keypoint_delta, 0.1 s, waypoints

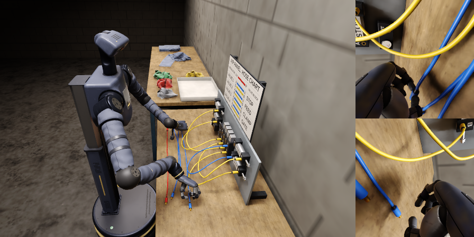R 80 938 671, 3 77 -64, 100 0 4, 11, tips 18 28 107, 17 65 108, 7 43 74, -10 40 66, -21 39 60. L 44 959 1319, -6 73 68, -100 0 -9, 2, tips 16 -34 107, 18 -58 109, 6 -45 63, -10 -43 56, -22 -42 50. Base. Camera 989, 1 54 84, 100 -1 0

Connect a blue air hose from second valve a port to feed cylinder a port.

R499535490506500500497500500t500500500i500500500m500500500r500500499l500500500 L500500501505500498496500498t501488494i502512494m500500500r500500500l501501501 B500500501
